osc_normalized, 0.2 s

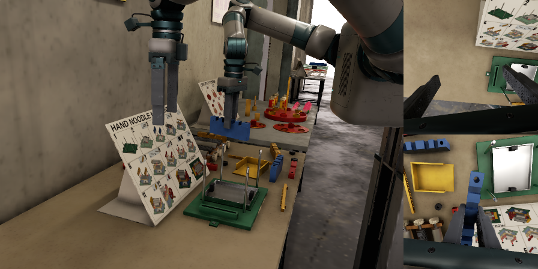R 464 -65 212, 0 0 -100, 48 88 0, 22. L 604 329 322, 0 0 -100, 0 -100 0, 128. Base. Camera 436 1061 483, 11 -96 -27, -99 -12 5

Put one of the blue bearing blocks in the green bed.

[-0.153, 0.240, 0.022, -0.001, 0.003, 0.197, 1.00, 0.000, 0.002, -0.001, 0.000, 0.000, 0.000, -1.00, 0.000, 0.000, 0.000]
